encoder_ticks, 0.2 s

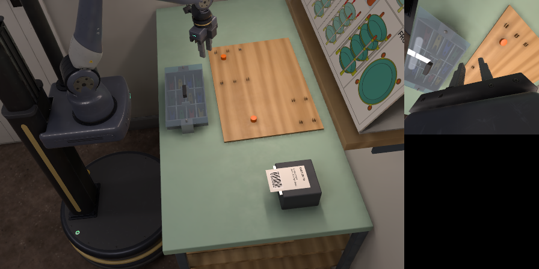R joints -19 31 87 0 62 56, 483 144 969, 1 0 -100, 60 80 1, 33. Torso joints 494. Base. Camera 458 -1029 1922, -1 63 -77, 99 -8 -8
1836,2400,3038,2050,2749,2683,33,494,0,0,2048

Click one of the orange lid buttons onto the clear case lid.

1809,2448,2964,2055,2771,2565,33,494,0,0,2048
